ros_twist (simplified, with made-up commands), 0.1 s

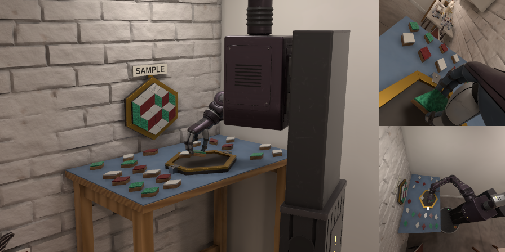R 366 -292 67, 7 11 -99, 58 80 13, 32, tips 13 15 105, 20 60 106, 6 59 106, -8 35 50, -18 34 45. Base. Camera -329 1111 494, 45 -87 -21, -89 -46 0

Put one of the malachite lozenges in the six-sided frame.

twist: {linear: {x: 0.019, y: 0.103, z: -0.022}, angular: {x: 0.02, y: -0.08, z: 0.68}}
gripper: {position: 0.017}
thumb: {thumb_x: 0.000, thumb_y: 0.000, thumb_z: 0.000}
index: {index_x: 0.000, index_y: 0.000, index_z: 0.000}
middle: {middle_x: 0.000, middle_y: 0.000, middle_z: 0.000}
ring: {ring_x: 0.000, ring_y: 0.000, ring_z: 0.000}
little: {little_x: 0.000, little_y: 0.000, little_z: 0.000}
cmd_vel: {linear: {x: 0.000, y: 0.000}, angular: {z: 0.00}}
